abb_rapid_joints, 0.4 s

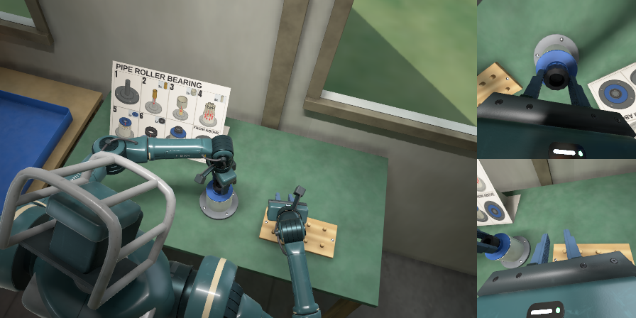R joints -8 49 6 128 -139 59 16, 468 -323 166, 78 16 -60, 19 -98 -1, 28. L joints 82 -10 -91 59 -98 86 -155, 477 -115 125, 1 0 -100, 70 72 1, 47. Torso joints 473. Base. Camera -162 -266 1262, 55 9 -83, 26 -96 7
T_ROB_R: MoveAbsJ [-7.8,49.3,6.1,127.8,-139.0,59.4,16.4], vmax, fine, tool0;
T_ROB_R: g_MoveTo 28.4;
T_ROB_L: MoveAbsJ [81.7,-9.7,-90.7,59.0,-98.0,86.1,-155.1], vmax, fine, tool0;
T_ROB_L: g_MoveTo 47.0;
Set_torso [473.0];
Set_base [0.0,0.0,0.0];

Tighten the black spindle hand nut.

T_ROB_L: MoveAbsJ [81.9,-10.1,-90.9,58.2,-97.9,86.5,-156.4], vmax, fine, tool0;
T_ROB_L: g_MoveTo 57.0;
